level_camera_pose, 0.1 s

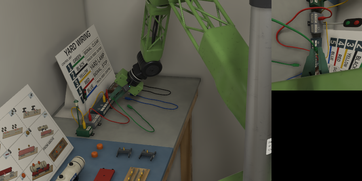R -155 858 1700, -68 71 16, -73 -68 -6, 10. Base. Camera 945, -3 44 90, 100 7 0
R461714675432571516427432494010 B500500500

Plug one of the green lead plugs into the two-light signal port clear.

R457712673428568518439427531000
